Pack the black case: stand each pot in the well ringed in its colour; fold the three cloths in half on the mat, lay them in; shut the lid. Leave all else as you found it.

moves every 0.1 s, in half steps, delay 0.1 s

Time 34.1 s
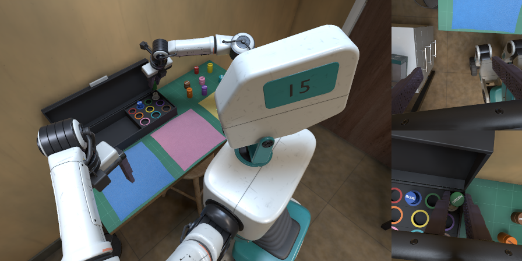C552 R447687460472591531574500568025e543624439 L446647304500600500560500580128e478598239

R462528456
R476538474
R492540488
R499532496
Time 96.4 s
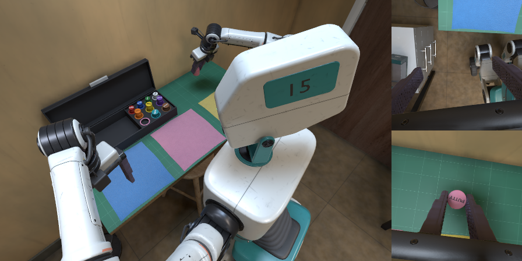C552 R498687487472591531573500568032e590633452 L446647304500600500560500580128e478598239

R437502428
R437500426
R439500426
R439500426e438476485
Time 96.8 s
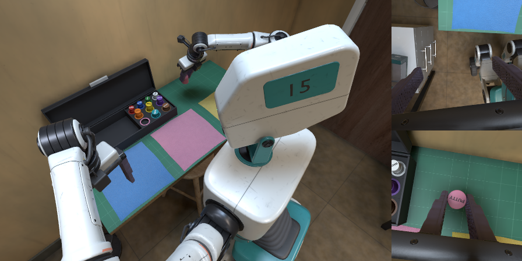C552 R484687471472591531574500568032e578629451 L446647304500600500560500580128e478598239

R437500428e435476482
R437498428e433480478
R437500428e430484475
R437498428
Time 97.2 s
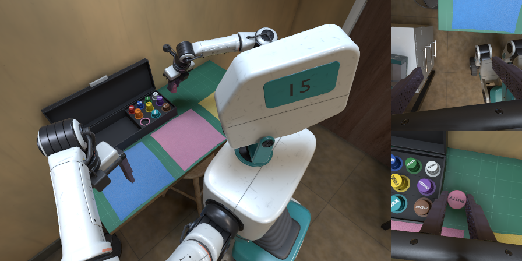C552 R471687455472591531574500568032e564624447 L446647304500600500560500580128e478598239

R437498428
R437500428
R437500426
R439500428
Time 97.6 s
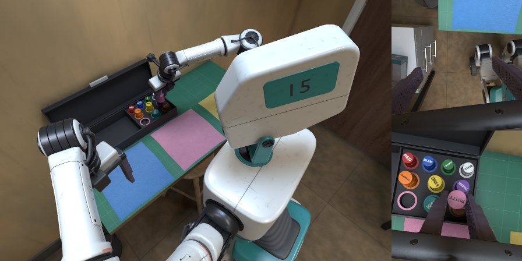C552 R457687439472591531574500568032e548622440 L446647304500600500560500580128e478598239

R440502430
R446510436
R455522448
R472534467e471510478
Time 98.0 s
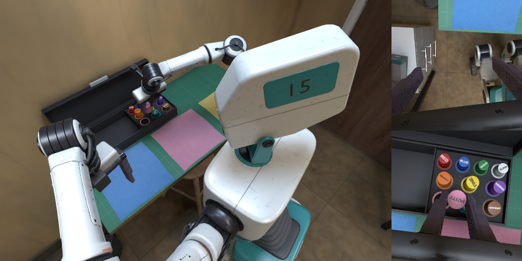C552 R444688424472591531574499568032e533622430 L446647304500600500560500580128e478598239

R487540487
R497534497
R500524500
hold
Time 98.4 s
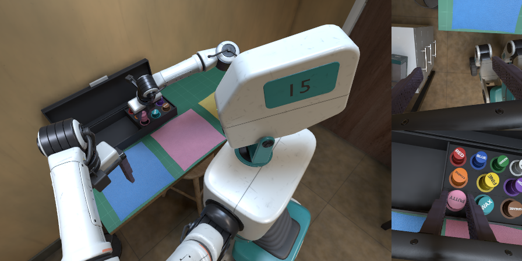C552 R440696419472591531573500568032e528625427 L446647304500600500560500580128e478598239

hold
R500500500
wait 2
R502504499
R502508499
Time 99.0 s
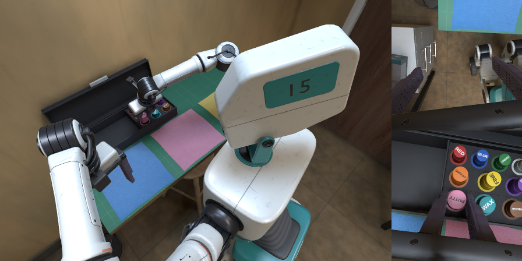C552 R440697419472591531573500568032e528625428 L446647304500600500560500580128e478598239

R500514500
R500516500
R500516500
R500514500
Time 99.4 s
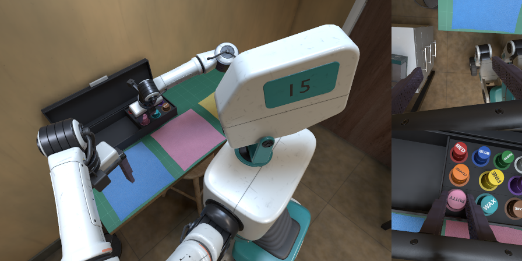C552 R441700419472591531573500568032e528626428 L446647304500600500560500580128e478598239

R500512500
R500508500
R500504500
hold
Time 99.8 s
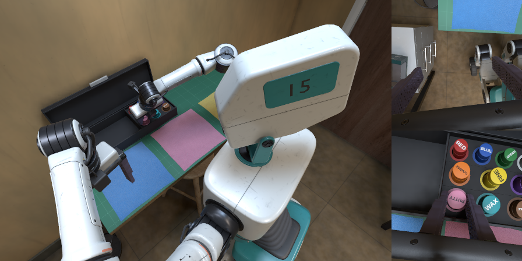C552 R441702419472591531573500568032e528628428 L446647304500600500560500580128e478598239

hold
R500500500500500500510
R500500500500500500503
hold
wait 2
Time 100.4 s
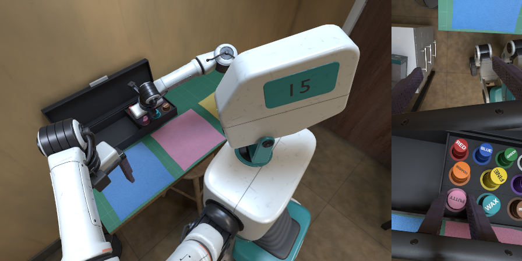C552 R441703419472591531573500568035e528628428 L446647304500600500560500580128e478598239

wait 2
L499500496500498500500
L495500491502492499500
L490502484504488501500
L488502479506484500500
L487504473508480499500e512518473
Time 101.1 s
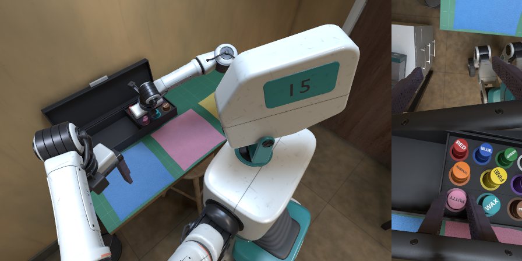C552 R441703419472591531573500568035e528628428 L445647302500600502555499583128e478599237

L483506468510474499500e514520468
L481508464512470498500e511528464
L480512460511468496500e508536461
L480520460513466494500e508540461
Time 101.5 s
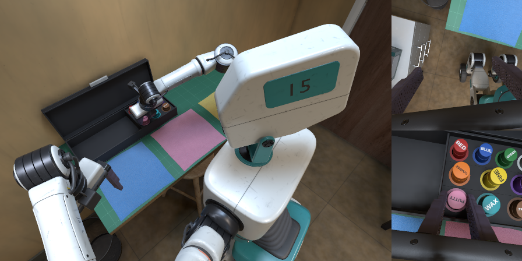C552 R441702419472591531573500568035e528628428 L441648296500600510539491592128e481604229

L483524462514466491500
L483530463514464491500
L483536468515464488500
L483542474514466487500e493564467
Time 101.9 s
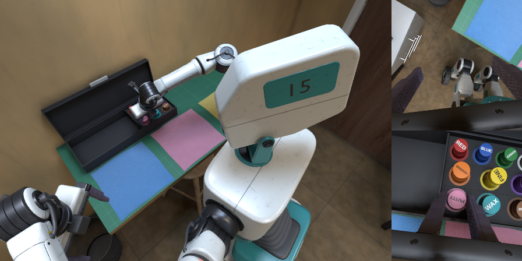C552 R441702419472591531573500568035e528628428 L437654287502598521513479597128e482615220

L485548482513466483500e486570471
L487552494513468481500e481570477
L489554506512472479500e478568484
L491556516509474478500e470566493
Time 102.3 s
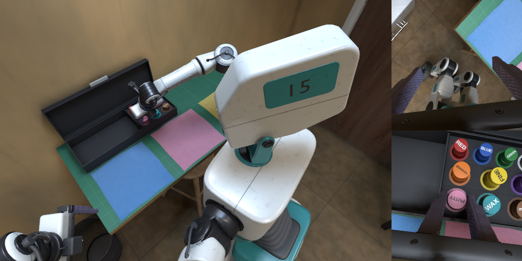C552 R441702419472591531573500568035e528628428 L434664283507594534485468593128e480630214

L494554525507478478500e464568500
L496552537506482479500e458562508
L498548545502484480500e455554516
L501544552498486482500e449546524
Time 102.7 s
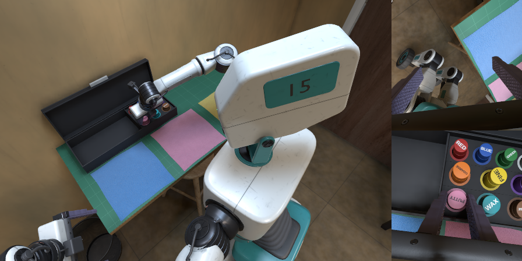C552 R441702419472591531573500568035e528628428 L432676289516589542463466587128e472644214

L504538556494488483500e448536528
L505534558491490486500e448526533
L504530556489492491500e452518538
Re502498499 L505524553487494494500e454508539
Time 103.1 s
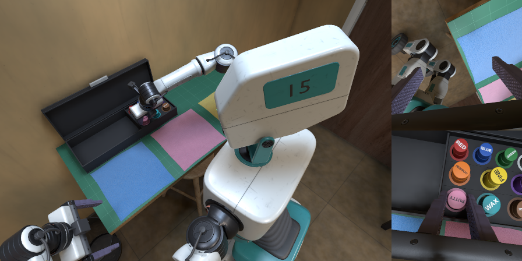C552 R441703419472591531573500568035e528628428 L433684301524588540451475584128e461652220

L506520549485494494500e457500542
Re499498498 L504516547483492499500e459488541
L503516541482492502500e467480539
L500510532483492506500e474474534
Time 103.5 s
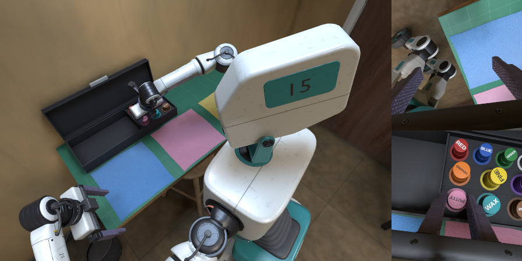C552 R441703419472591531573500568035e527627428 L434689312525592531446487583128e451653229

L500508525483492506500e476474534
L498504520484490508500e481474530
L494504515484490510500e484470529
L493502511486492509500e488472525
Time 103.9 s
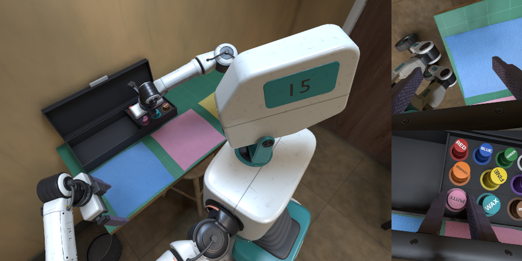C552 R441702419472591531573500568035e527627428 L434691318520596520441495581128e446647236

L492500507486492509500e491472522
L492500503488492508500e495472516
L492498503492494507500e498478511
L494498502494494506500e499482509
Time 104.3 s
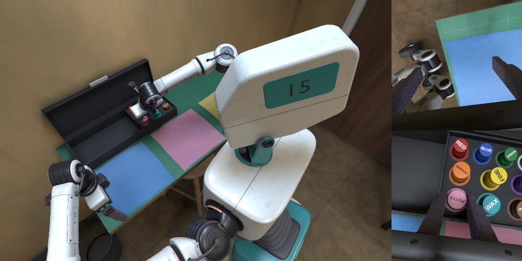C552 R441703419472591531573500568035e527627428 L432691319513599511437499577128e444640241

L496500499496496506500
L497500499497498503500
L498500501
hold
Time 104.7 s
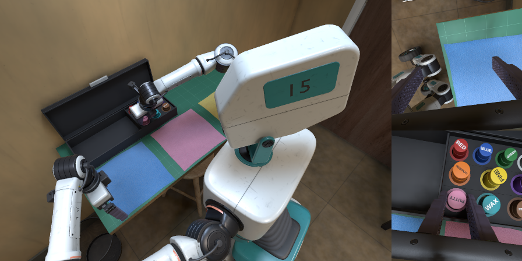C552 R441702419472591531573500568035e528627428 L431691319508599507434500575128e443638243

hold
hold
R500488500 L500502500500500500491
R500476500 L500504500500500500483
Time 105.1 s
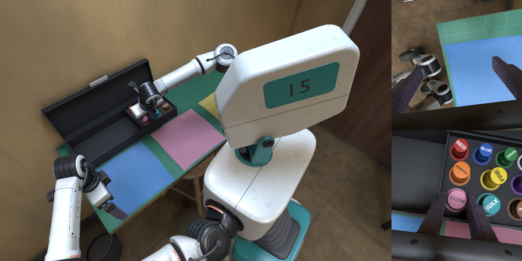C552 R441702419472591531573500568035e528627428 L431691319508599507434500575128e443638243

R501464497 L500508500
R502458495500498500500 L500510500500500500477
R509458482501488497500 L500512500
R514464468500476494503 L500514500500500500491
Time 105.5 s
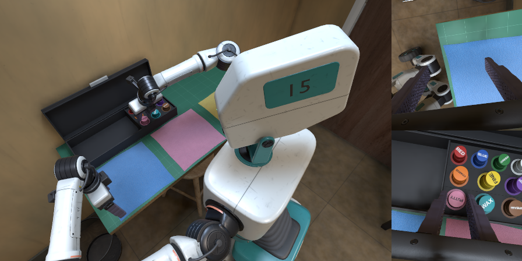C552 R441694418471591530572500569035e529624427 L431693320508599507434500575102e443638243

R519480456499470492500 L501516497
R521494451499468492504 L499516498501500502492
R524502447499468492500 L500516500
R524504447499470492500 L501514502500500500491
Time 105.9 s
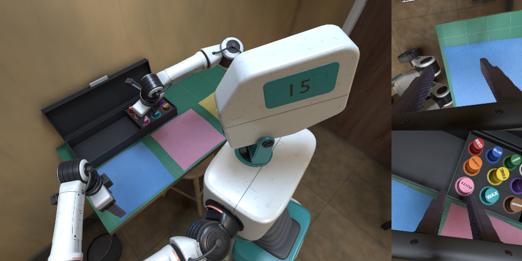C552 R445691409470592524555496584039e531622428 L431696319507599507434500575085e443640242

R522504446499470492500 L500514500
R522504446499470492504 L500516500498500501491
R524504445499468492500 L500516500
R524506447499468490500 L500516500500500500492
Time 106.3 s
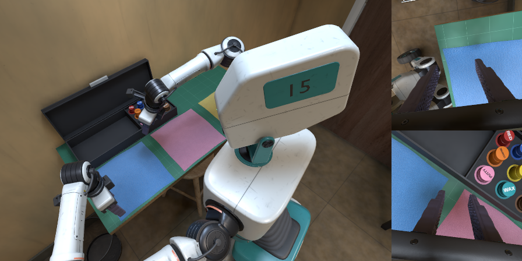C552 R450691398471594518537494593043e532621428 L431699319507600506434500575067e443641242

R524506447499470490500 L500514500
R524508447497470492500 L500514500500500500491
R524512447497470492500 L500514500
R522514448499470492500 L500516500500500500495
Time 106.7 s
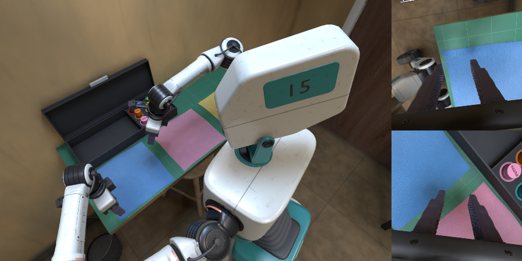C552 R456693385473596510510493599043e531622428 L431703319507600506434500575050e443642242

R522516448499468492500 L500516500
R523518450499468492500 L500516500
R523518450499470492500e485504486 L500514500
R523518450499470492500 L499516498
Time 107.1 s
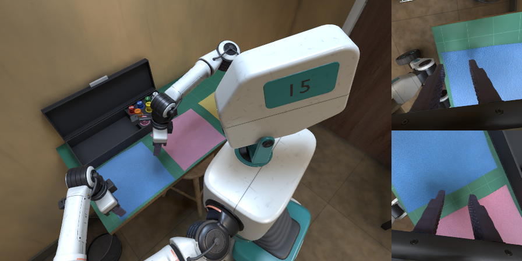C552 R461696374478597504486493599043e528624426 L431706319507600506434500575045e443643242

R523516450499470492500 L499516498
R523518450499470492500 L500516500
R523520450499470492500 L500514500
R521522451497468492500 L500514500501500502500
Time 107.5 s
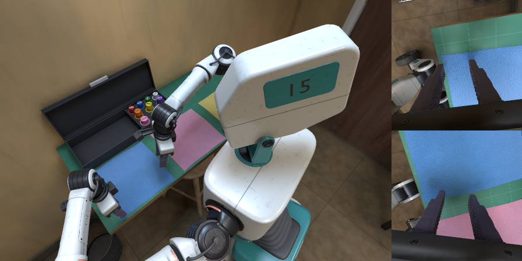C552 R466700363483599499464495593043e524625423 L431710319508600506434500575045e443644242

R519530457497468492500 L500514500
R516540465499470492500 L500514500
R510544480499470492500 L500512500
R505542490499472492500 L500510500498500501500
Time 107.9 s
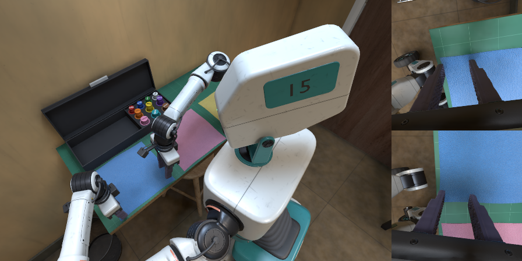C552 R470708355490599496443498582043e519630419 L431713319507600506434500575045e443645241

R501532497499482496500 L500506500
R500524500 L500506500
R500516500500498500500 L500508500
R500512500 L500510500
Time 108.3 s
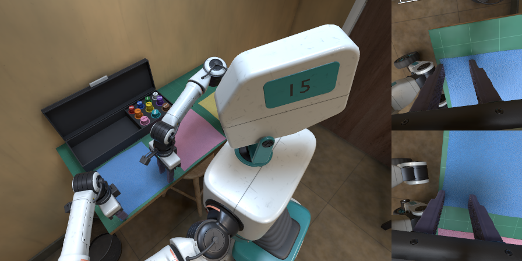C552 R470714354493600494434500575043e517635419 L431714319506600506434500575045e442645242

R500510500 L500510500
R500508500 L500508500
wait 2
R500506500500500500497 L500506500499500498495
hold
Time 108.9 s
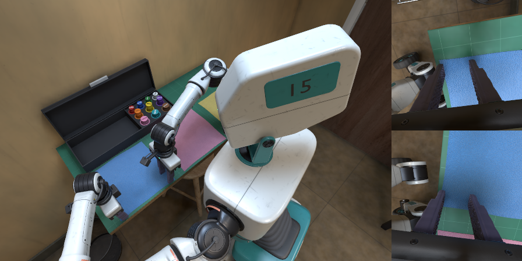C552 R470715354493600494434500575043e517636419 L431715319506600506434500575045e442645242

R500504500500500500497 L500506500500500500495
hold
R500504500500502500497
hold
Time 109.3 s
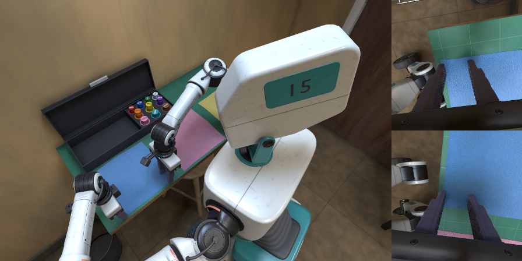C552 R470715354493600494433500575041e517636419 L431715319506600506434499575041e442645242

R500504500500500500496 L502504499499500498494
hold
hold
hold
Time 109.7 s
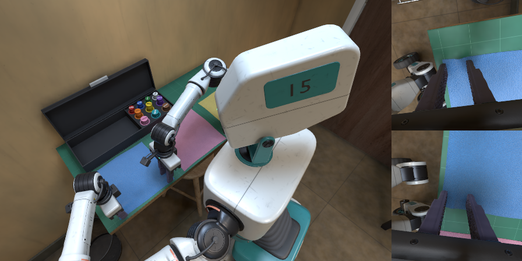C552 R470715354493600494434500575035e517636419 L431715319506600505434500575035e442645242

R501504502500500500495 L502506499502500499494
hold
L501506497499500498500
hold
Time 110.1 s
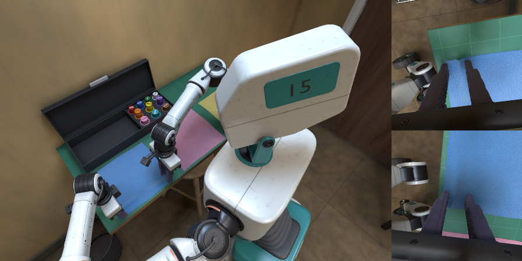C552 R470715354493600494434500575030e517636419 L431715319506600506434499575030e442646241

R498506501499500498494 L500506500499500498495
hold
R500504500
hold
R500506500500500500495 L501506497500500500494
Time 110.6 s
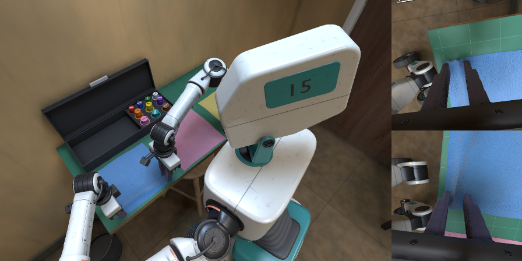C552 R470715354494600494434500575025e517636419 L431715319506600506433500575026e442645242

hold
hold
L499506498
R500504500500500500493 L499506498497500499494e499494503
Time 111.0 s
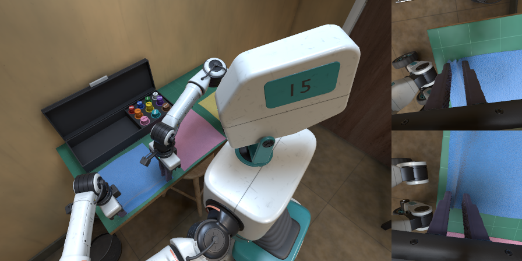C552 R470715354493600494434500575020e517636419 L431715320506600507433499575020e442646241

Le499494503
hold
hold
R500506500500500500495 L499506498500500500494
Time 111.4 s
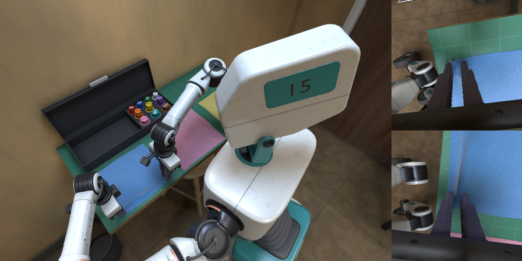C552 R470715354493600494434500575014e517636419 L431715320506600506433500575015e442645242

hold
R501504502
hold
L499506498497500499495
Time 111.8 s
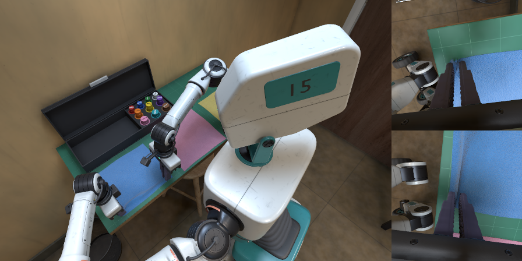C552 R470715354493600494433500575008e517636419 L431715320506600507433499575010e442645242

L499506498497500499495
hold
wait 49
R499496503 L497496499
R498486505 L496486501
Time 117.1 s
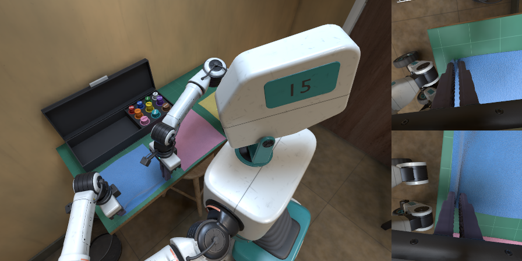C552 R470715354493600494433500575008e517636419 L431715320507600506433500575008e442645242

R493474511500500500495 L492474509
R487468517 L486468515
R482466521500500500492 L482466521
R478466522 L481466524
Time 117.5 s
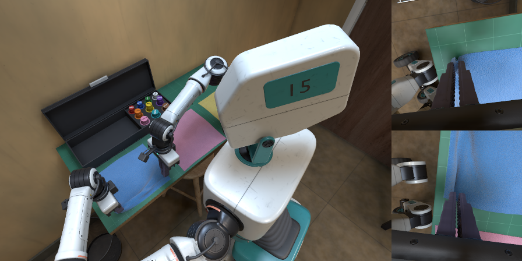C552 R469711355493600494433500575004e518634420 L430711321507600506433500575007e441643244

R484476516 L487478517
L494492506
hold
hold
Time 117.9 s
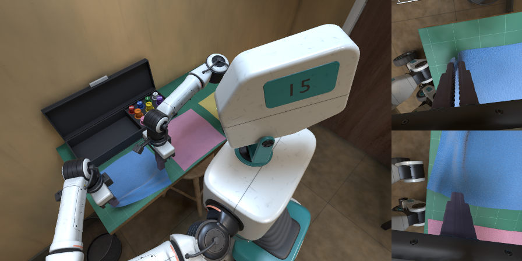C552 R465705359493600494433500575000e519633420 L427706325507600505433501575007e440641248

R500500500
R500500500500500500528
R501506496500502500500 L500500500502500499500
R501514489500504500540 L500500500505500496500
R502520482501504497540 L500500500505500496500
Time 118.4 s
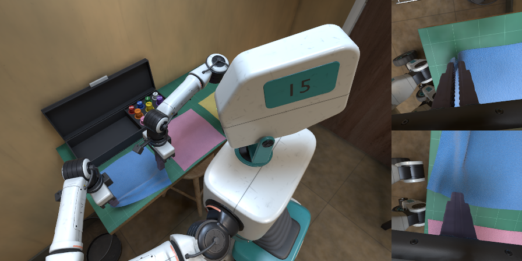C552 R465706359493600494434500575000e519633420 L427705325507600506433500575007e440641248

R502524480501504497540 L500500500505500496500
R502526480502506499529 L500500500504500494500
R502524480 L500502500502500495500
R502520482500504500500
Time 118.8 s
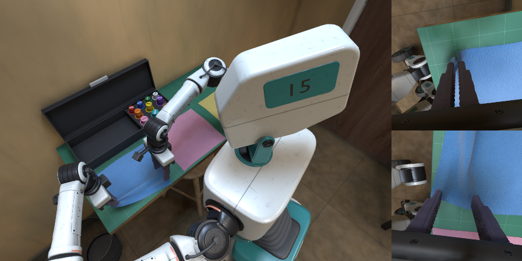C552 R466711355494600495437500577056e516635417 L427705325511599510433500575007e440642246

R502514489499504498500
R501512496
R499512498500502500500
R500510500
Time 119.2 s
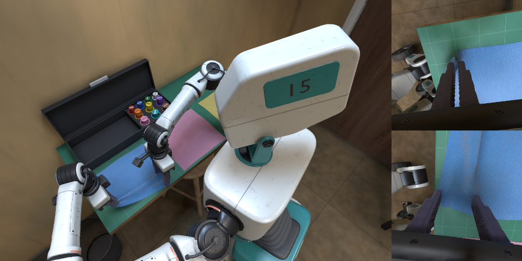C552 R466714352495600495438500579056e514636415 L427706325511599510433500575007e440642246

R500506500
R500504500
hold
hold
R500504500500500500496
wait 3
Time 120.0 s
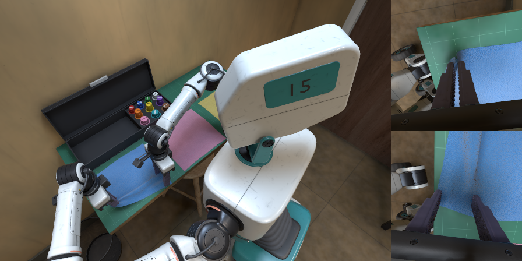C552 R466715352495600496439500579056e514636415 L427706325511599510433500575007e440642246

hold
hold
R501504502500500500495
R499504503
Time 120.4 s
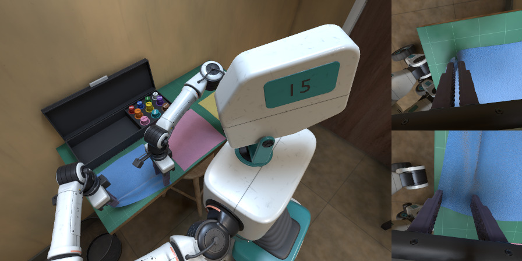C552 R466715352495600496439500579053e514636415 L427706325511599510433500575007e440642246

R497504503500500500496
hold
R498504505500500500495
hold
